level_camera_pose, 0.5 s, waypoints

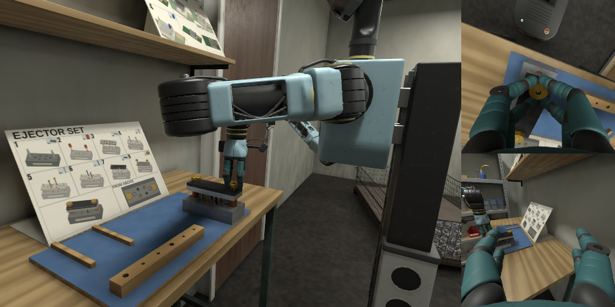R 109 69 1186, -82 7 -56, -56 -2 83, 112, tips 19 -66 131, 19 66 131, -19 66 131, -19 -66 131. L 21 242 742, 0 100 0, -14 0 -99, 0, tips 20 8 129, 19 -9 130, -19 -7 130, -19 9 130. Base. Camera 1226, 1 20 98, 100 -4 0
R527517546418507444444498583112t500500500i500500500m500500500r500500500 L505561435500600500486500401000t500500500i500500500m500500500r500500500 B500500500

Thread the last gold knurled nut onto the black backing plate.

R527517546418507444444497583112 L505560435500600500528500404014t499508501i500492501m500491501r500508501
